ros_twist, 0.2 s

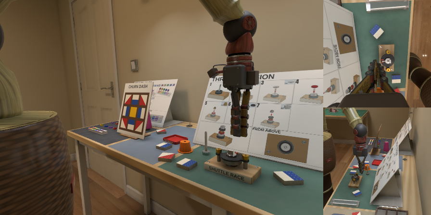R 647 -106 106, -1 0 -100, -91 -42 1, 0. Base. Camera 271 -515 251, 34 93 -13, 93 -35 -5

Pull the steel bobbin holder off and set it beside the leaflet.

twist: {linear: {x: -0.068, y: -0.034, z: 0.040}, angular: {x: 0.00, y: 0.00, z: 0.00}}
gripper: {position: 0.022}
cmd_vel: {linear: {x: 0.000, y: 0.000}, angular: {z: 0.00}}
